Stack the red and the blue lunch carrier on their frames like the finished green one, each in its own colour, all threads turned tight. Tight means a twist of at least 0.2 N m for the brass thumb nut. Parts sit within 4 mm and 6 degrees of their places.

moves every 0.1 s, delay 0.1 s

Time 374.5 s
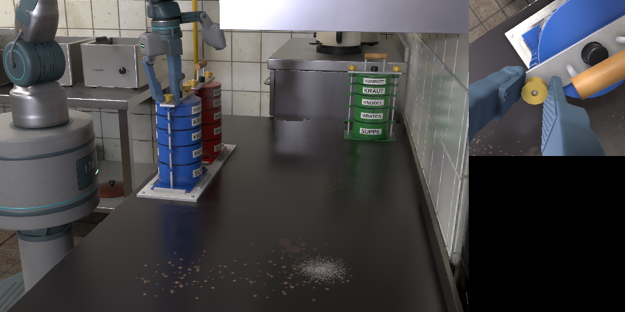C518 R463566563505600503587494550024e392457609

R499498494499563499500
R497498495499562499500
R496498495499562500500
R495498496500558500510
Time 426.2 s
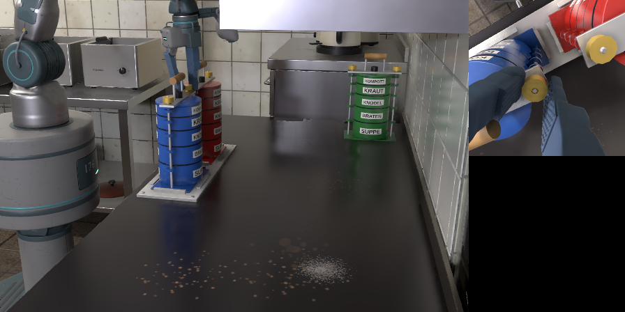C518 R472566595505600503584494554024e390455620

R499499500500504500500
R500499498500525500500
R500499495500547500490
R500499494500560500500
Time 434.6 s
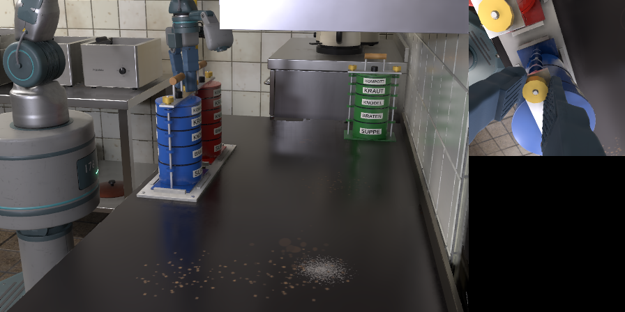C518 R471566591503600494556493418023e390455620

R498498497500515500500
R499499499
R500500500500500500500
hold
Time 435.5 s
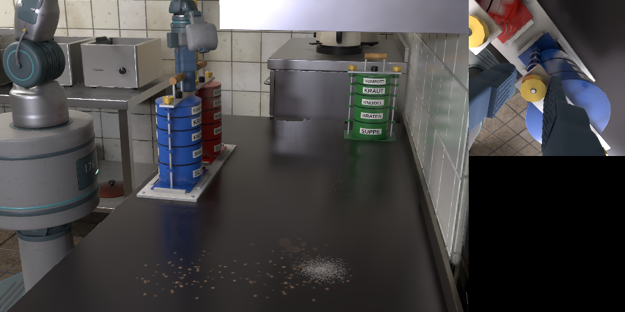C518 R470566590502600493538493408033e391455620

R504499506500438500500
R503499507500438500500
R502498508500438499500
R501498508500438499500
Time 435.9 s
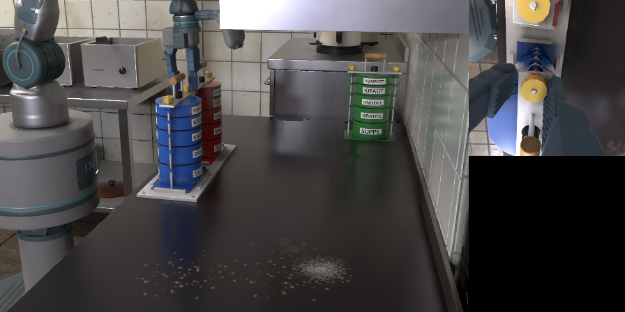C518 R472566593505600497595494469033e390455620

R498499508500437500500
R496499507500441500485
R496499504501462500500
hold
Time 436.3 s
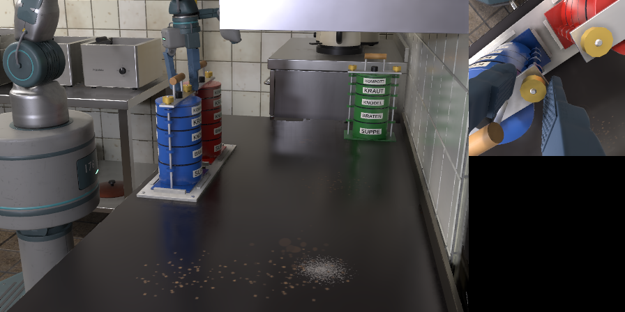C518 R472566595506600502586494550033e390455620

hold
R499499500500500500500
hold
R500499500500504500500
R501499498500525500490
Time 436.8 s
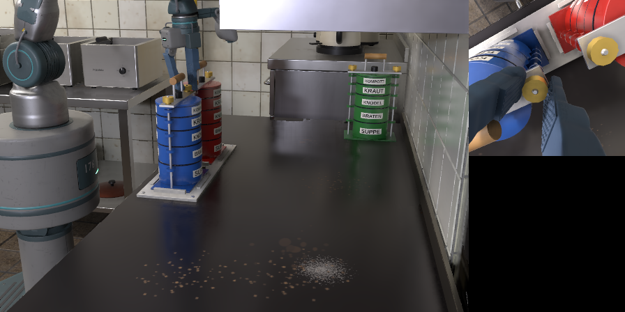C518 R472566595505600503584494555024e390455620

R501499496500547500500
R500499494500560500500
R499499494500562500500
R498499494499563500500
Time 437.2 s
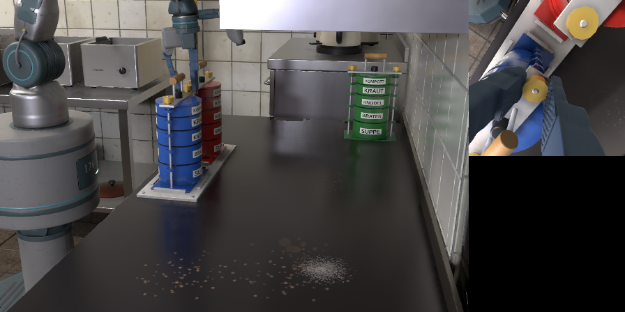C518 R472566594506600500600494503023e390455620

R496499494499563500500
R495498495499563500500
R494498496499559500510
R496498497499538500500
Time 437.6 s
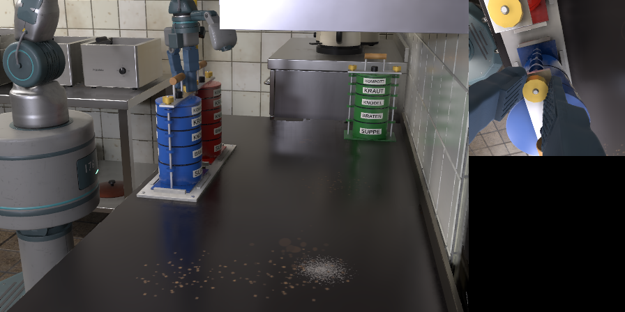C518 R471566591504600495565494424023e390455620

R499499498499511500500
R502499500499478500500
R504499503500453500500
R504499506500440500500
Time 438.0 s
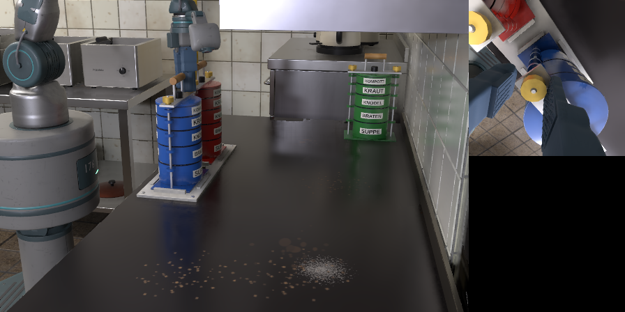C518 R471566590502600493548493412033e391455620

R504499507500438499500
R502499508500437500500
R500498508500437500500
R498499508501437500500
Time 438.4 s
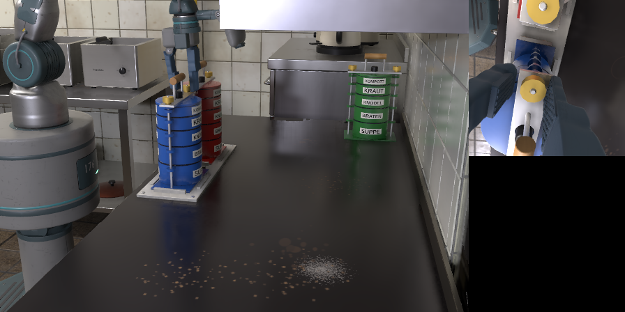C518 R473566593506600498598494480033e390455620

R496499507501442500467
R496499504501463500500
R498498502500485500500
hold
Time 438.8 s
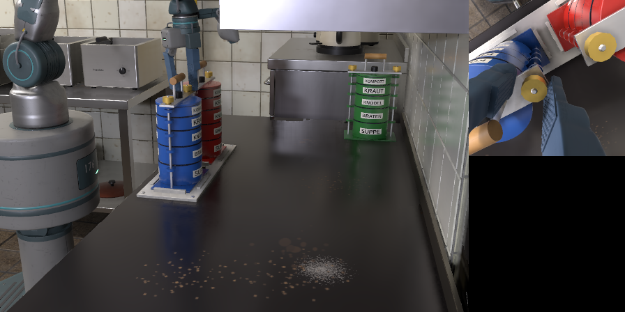C518 R472566595505600503585494553032e390455620

R499499501
hold
R499499500500504500500
R500499498500523500500
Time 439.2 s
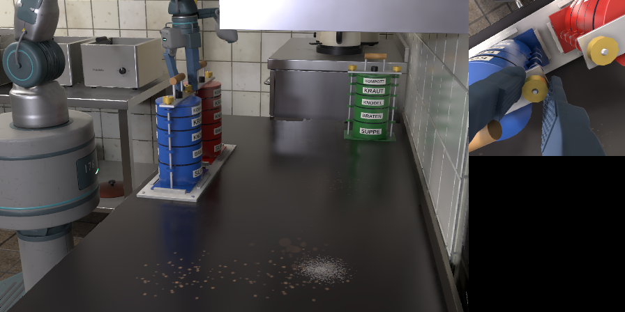C518 R472566595505600503584494554024e390455620

R501499496500544500500
R501499494500556499500
R500499494500558499500
R498499494499558499500
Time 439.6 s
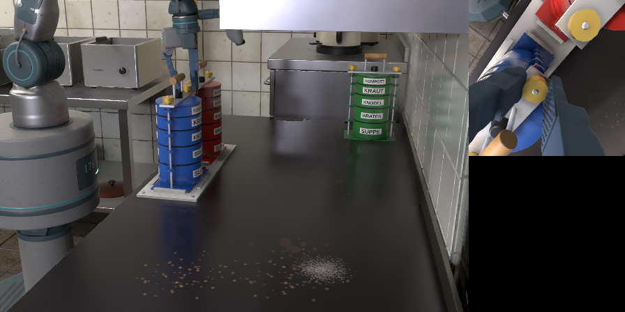C518 R472566594506600500600494506023e390455620

R497498494499558500500
R495498495500559500500
R495498496500555500500
R496498498499536500500
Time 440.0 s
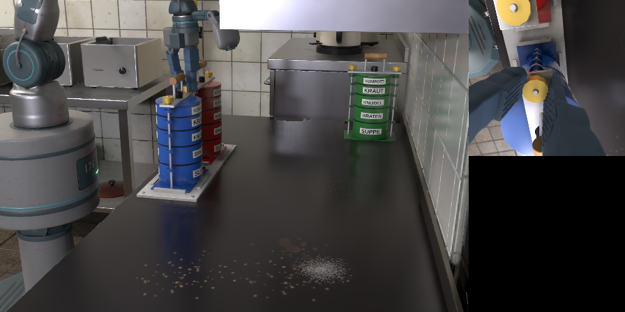C518 R471566592504600495572494431023e390455620

R497498499499515500500
hold
hold
R499499499500500500510
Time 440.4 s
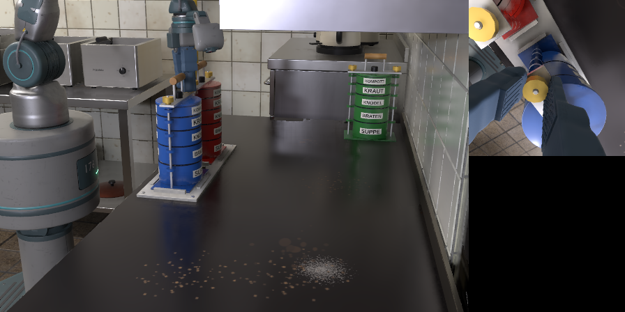C518 R471566591502600493547493412023e390455620

R500499499500496500500
R502499500500477500500
R504499503500456500500
R504499506500444499500
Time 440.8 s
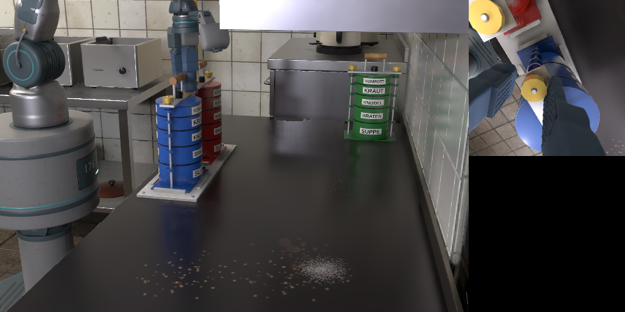C518 R471566591503600494564494423033e390455620

R503499507500442499500
R501498507500442500500
R500499508500442500500
R498499508500441500500
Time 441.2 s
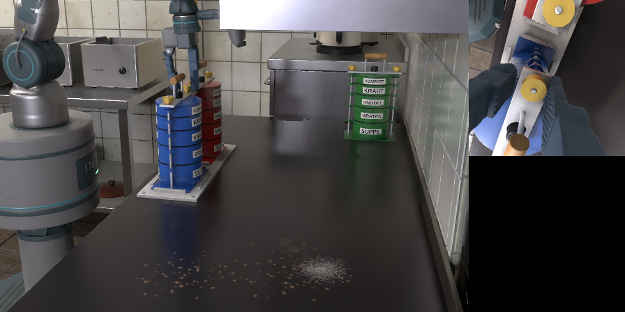C518 R473566593506600499600494495033e390455620

R496499506500445500467
R496498504501465500500
R497499502501486500500
hold
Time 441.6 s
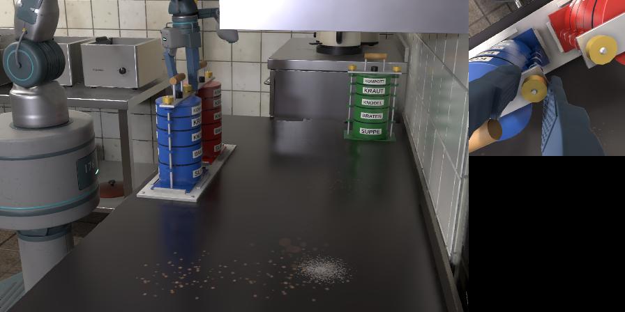C518 R472566596505600503584494554024e390455620

hold
R500499500
R500499500500504500500
R501499498500525500500
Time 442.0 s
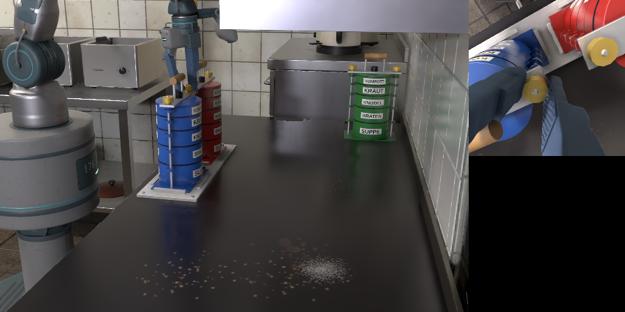C518 R471566596505600504584494554023e390455620

R501499496500548500500
R501499494500560500500
R499499494499562499500
R498499494499563499500
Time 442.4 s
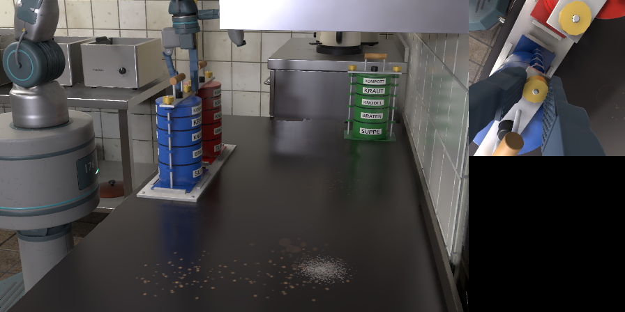C518 R472566594506600500600494492023e390455620

R496498494499564499500
R495498495500564500500
R493499496500560500500
R494499498499539500500
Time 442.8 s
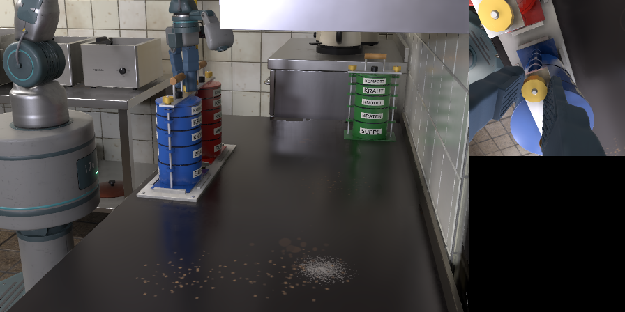C518 R471566591503600495557494418025e390455620

R497499500499516500500
hold
hold
R500499499500501500510
R500499499500497500500
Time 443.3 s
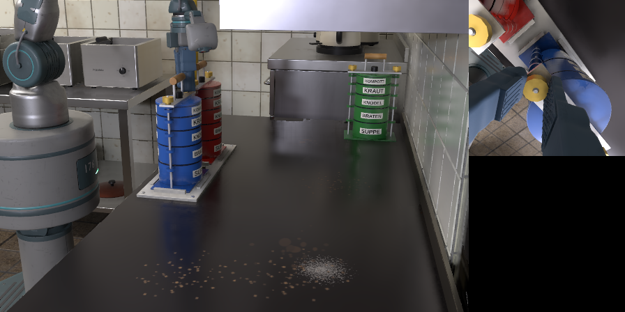C518 R470566591502600493537493407023e390455620

R503499500500476500500
R505499503500453500500
R505499506500440500500
R503499507500438500500
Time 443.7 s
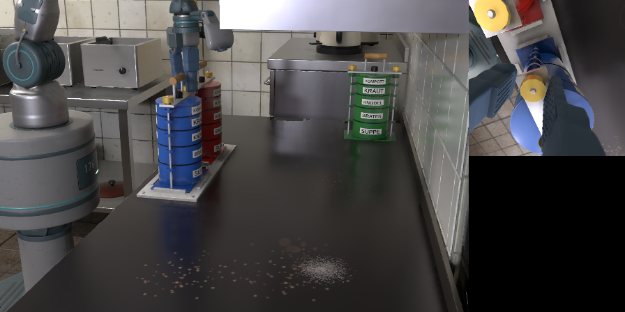C518 R472566591504600494572493431033e391455620

R502499508500438500500
R500499508501438500500
R498499508501437500500
R496499506501441500467
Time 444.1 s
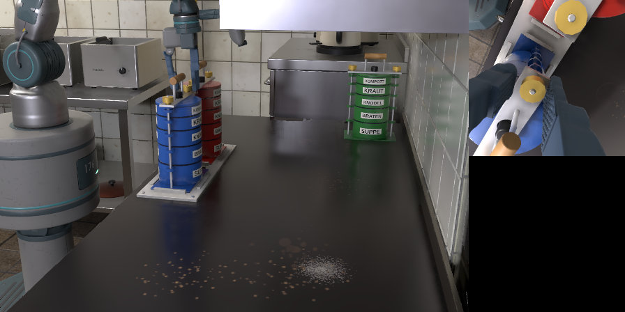C518 R473566594506600500599494513033e390455620

R496499505500462500500
R497499502
hold
R499498501501500500500
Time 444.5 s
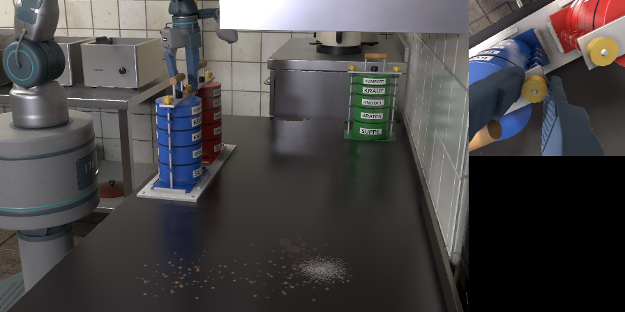C518 R472566596505600503584494555024e390455620

hold
R500498500500504500500
R501498498500523499500
R501498496500544499500
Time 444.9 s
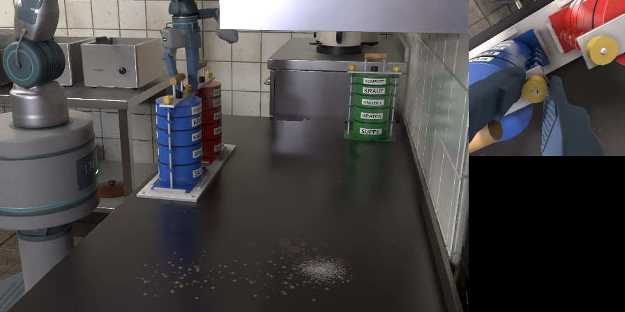C518 R472566595505600503586494551024e390455620

R501498495500556499500
R499499494500560500500
R497499494500560500500
R496499494499559500500
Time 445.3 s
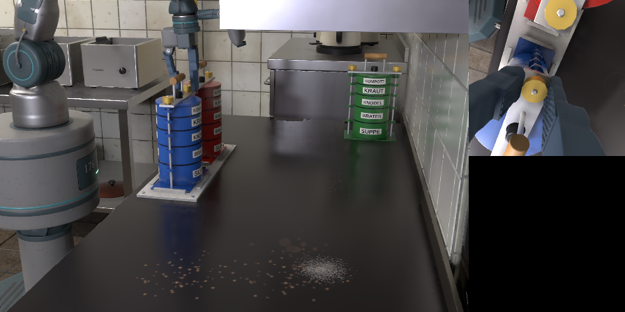C518 R472566593506600498597494476024e390455620

R495499495499558500500
R494499496499555500500
R495500498500537500500
hold
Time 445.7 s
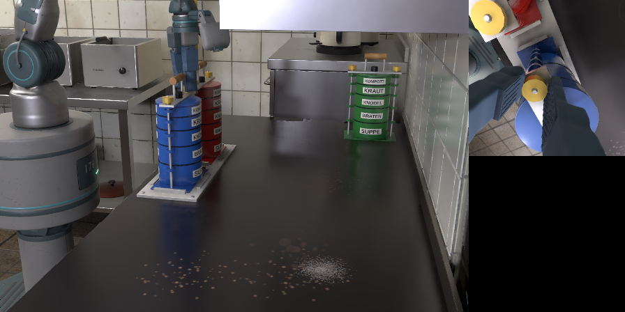C518 R471566591503600494552493415024e390455620

hold
hold
R499500500500500500510
R500500499500496500500
R502500501500476500500
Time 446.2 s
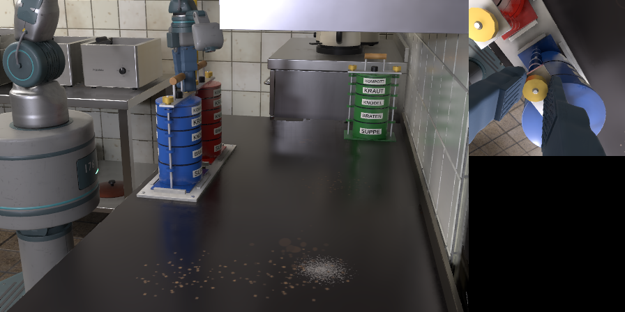C518 R471566591503600494547493412023e390455620

R504499504500454500500
R503498506500442500500
R501498507500444500467
R500499505500463499500
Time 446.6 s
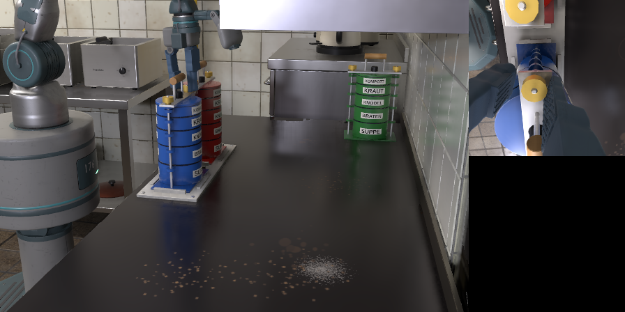C518 R472566592505600496585494448033e390455620

hold
R498499501500498500500
R499499501500503500500
R498499499500518500500
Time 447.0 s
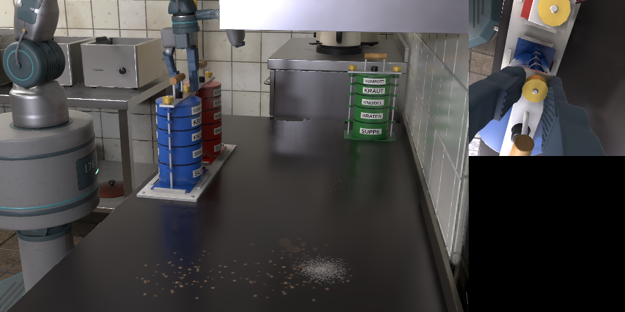C518 R472566593506600498597493478024e390454620

R498499498500531500500
R498499498500525500500
hold
hold
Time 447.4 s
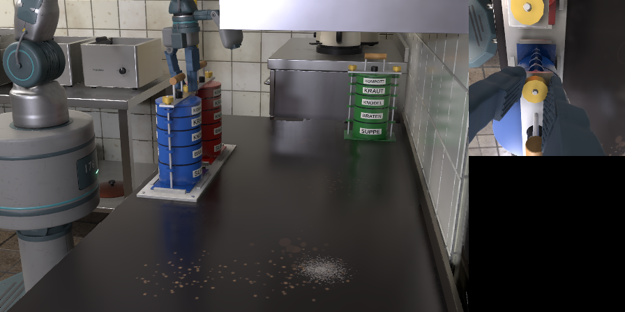C518 R472566592505600496587493451023e390454620

hold
R499499499500502500510
R500499499
hold
hold
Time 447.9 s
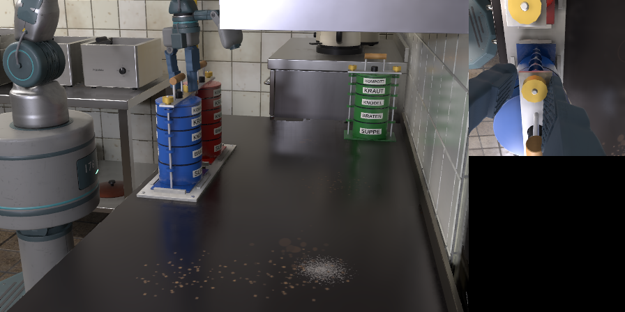C518 R472566592505600496586494450033e390455620

hold
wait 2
R500491500
R499483501500500500529
R495476505
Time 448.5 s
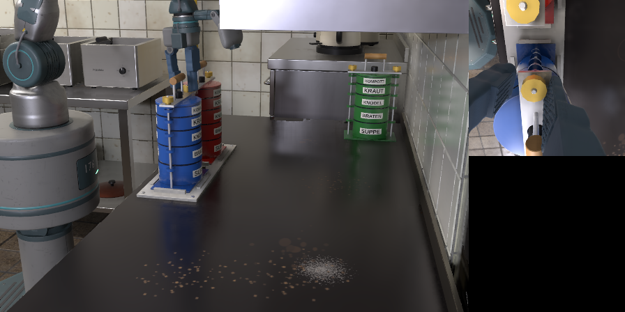C518 R472565592505600496586494449034e390455620

R489473509501500501500
R479468510501500502500
R471465508502500503500
R468466505502500503500
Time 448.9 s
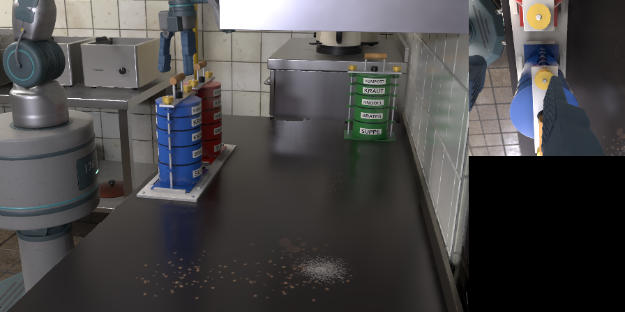C518 R468555595504600497586495449062e382452623

R471471502502500503500
R478479500501500503500
R484485500
R491492500
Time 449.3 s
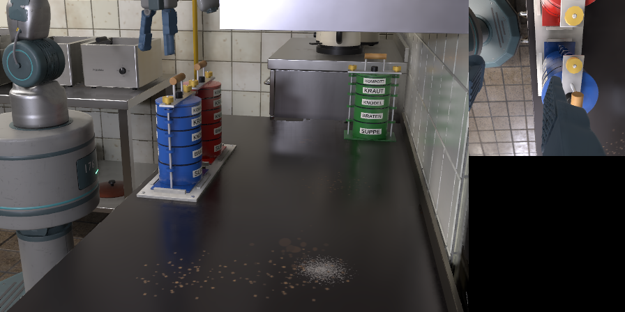C518 R457543596501600499586499449063e371451626

hold
hold
hold
hold
